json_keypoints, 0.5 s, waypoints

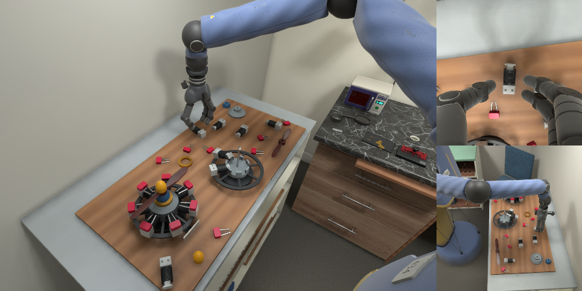R 895 -226 75, -1 0 -100, 5 -100 0, 49, tips 0 -36 176, 15 35 178, -15 35 178. Base. Camera 249 267 672, 54 -51 -66, -66 -75 4
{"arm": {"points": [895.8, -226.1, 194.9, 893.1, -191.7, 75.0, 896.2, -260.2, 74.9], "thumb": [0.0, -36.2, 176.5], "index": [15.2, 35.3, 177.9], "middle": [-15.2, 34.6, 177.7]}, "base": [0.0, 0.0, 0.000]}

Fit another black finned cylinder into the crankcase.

{"arm": {"points": [895.6, -226.1, 168.3, 893.3, -199.6, 48.4, 895.7, -252.3, 48.3], "thumb": [0.0, -26.8, 176.4], "index": [15.2, 27.1, 177.8], "middle": [-15.2, 27.1, 177.7]}}
